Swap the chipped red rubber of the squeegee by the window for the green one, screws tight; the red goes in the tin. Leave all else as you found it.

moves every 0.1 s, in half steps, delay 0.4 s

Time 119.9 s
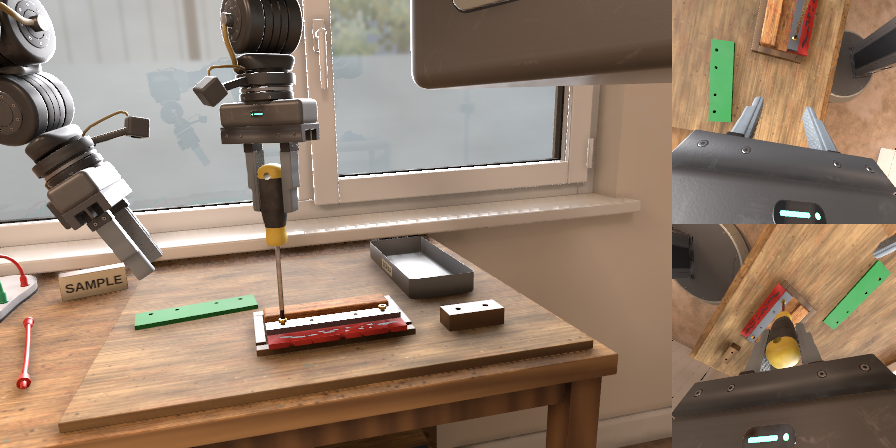C513 R481527397500600500406500534033e535429408 L443541388547588510520500402056e416464323

R497506499500418500500e498510501
R497506499500418500500
R497506499500416500500e497508499
R498506497501416502500
R499506498501418502500e498506501
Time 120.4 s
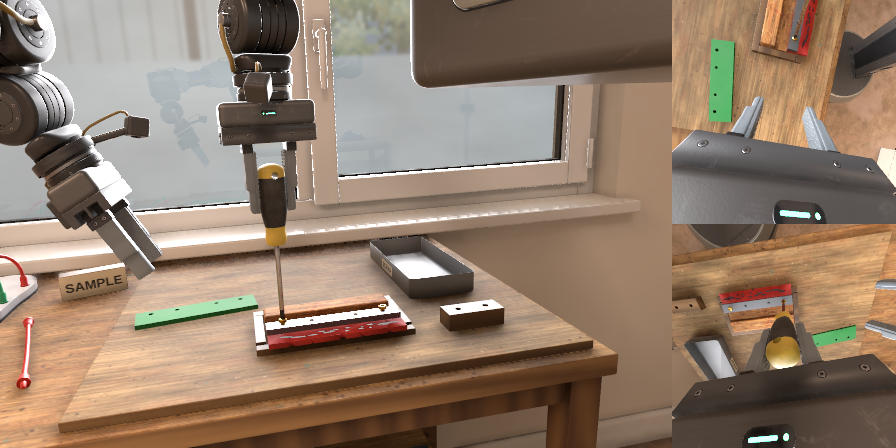C513 R480527397500600500407500463033e535429407 L443541388547588510520500402056e416464323

R499506498500418500500
R499506498500418500500e496506498
R500504496500418500500
R501504497500418500500e499510503
R501504497500418500500
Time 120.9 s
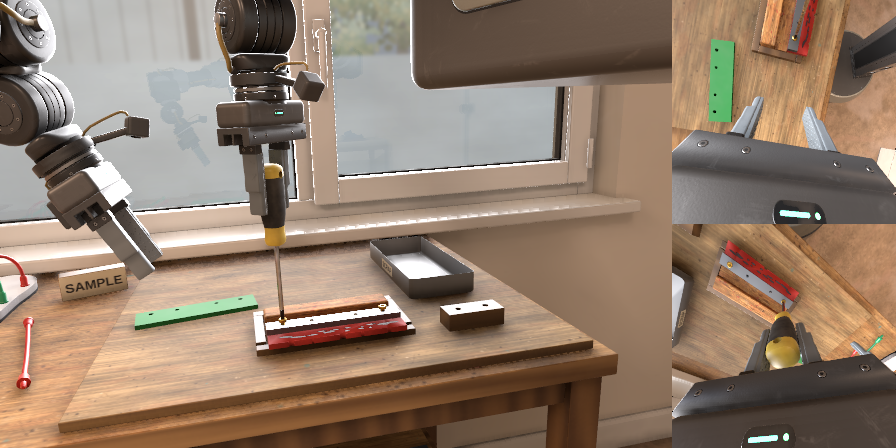C513 R479527396500600500455500410033e534429406 L443541388547588510520500402056e416464323

R501504497500418500500e501504502
R502504496500418500500
R503504498500418500500e501500502
R503504498500418500500
R503504498500416500500e501500502
